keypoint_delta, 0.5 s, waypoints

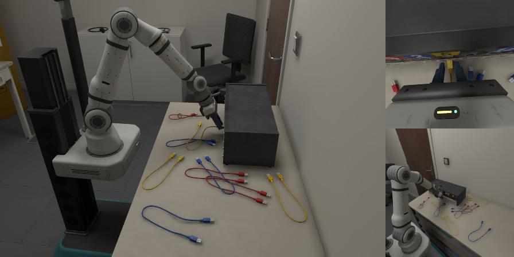R 114 690 1195, 47 88 -4, -9 0 -100, 24. Base. Camera 745, -1 51 86, 100 1 0

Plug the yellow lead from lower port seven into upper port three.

R469457508476505535503504525 B500500500
